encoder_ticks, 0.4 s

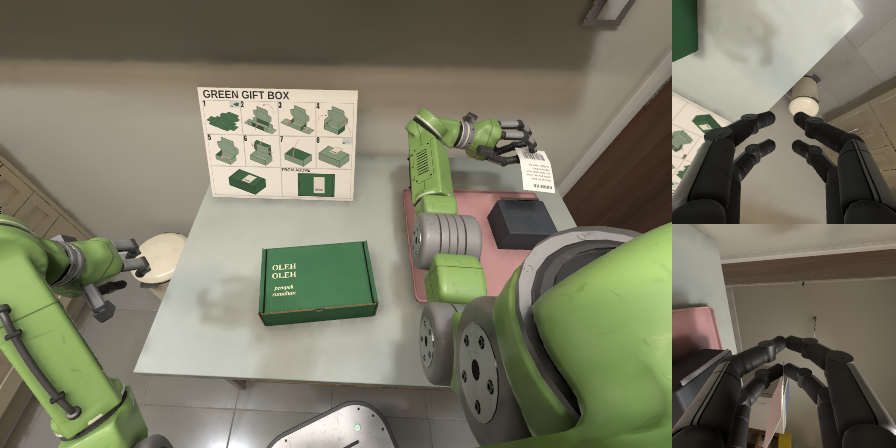R joints 27 24 48 26 -46 -107 117, 465 -674 219, -40 -90 -17, -7 -16 98, 0, tips 18 -4 146, 18 9 146, -18 6 147, -18 -7 146. L joints 7 -28 81 85 66 -146 -21, 500 220 192, 44 -6 -89, -18 97 -15, 20, tips 19 18 147, 18 -18 146, -18 -18 146, -18 18 147. Torso joints 650. Base. Head -23 53. Camera 102 -30 688, 56 -24 -80, -39 -92 0
2359,2315,2595,2339,1528,832,3376,0,18,-4,146,18,9,146,-18,6,147,-18,-7,146,2128,1734,2967,3014,2799,382,1806,20,19,18,147,18,-18,146,-18,-18,146,-18,18,147,650,0,0,2048,1787,2648

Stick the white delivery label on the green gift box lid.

2360,2313,2594,2333,1527,834,3383,0,18,-1,145,18,4,144,-18,0,144,-18,-2,144,2129,1734,2953,3025,2794,387,1800,20,19,17,147,18,-18,146,-18,-17,147,-18,18,147,693,0,0,2048,1787,2648
